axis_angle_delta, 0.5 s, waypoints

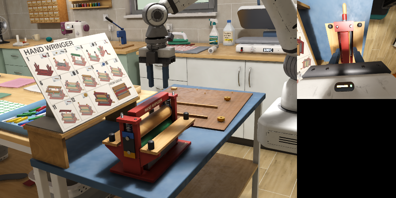R 434 397 249, 0 0 -100, -99 -12 0, 42. Base. Camera -148 1259 528, 56 -77 -30, -82 -57 -6

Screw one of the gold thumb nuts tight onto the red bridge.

position: -0.1 -20.6 -3.7; rotation: -0.02 0.01 1.00 23.5
base: 0.0 0.0 0.0
